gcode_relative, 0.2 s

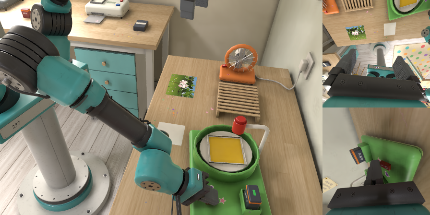R 878 -104 59, 77 37 -53, -48 -23 -85, 0. L 649 215 420, 0 0 -100, 0 -100 0, 94. Camera 933 -501 706, -36 66 -66, 87 49 1

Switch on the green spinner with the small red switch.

T1 G91 G1 X-0.3 Y0.0 Z-7.3
